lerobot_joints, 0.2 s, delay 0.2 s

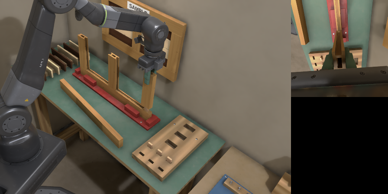R joints 32 35 75 0 70 -103, 474 -337 235, 0 0 -100, 94 -33 0, 22. Torso joints 471. Base. Camera -413 -644 973, 70 25 -66, 40 -91 8
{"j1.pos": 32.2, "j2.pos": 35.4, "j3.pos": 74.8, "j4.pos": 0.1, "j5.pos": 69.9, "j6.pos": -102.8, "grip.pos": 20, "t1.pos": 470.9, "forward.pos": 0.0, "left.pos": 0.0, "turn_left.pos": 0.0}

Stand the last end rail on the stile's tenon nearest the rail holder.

{"j1.pos": 32.1, "j2.pos": 35.7, "j3.pos": 74.9, "j4.pos": 0.0, "j5.pos": 69.6, "j6.pos": -102.9, "grip.pos": 0, "t1.pos": 470.9, "forward.pos": -0.2, "left.pos": -0.1, "turn_left.pos": 0.0}
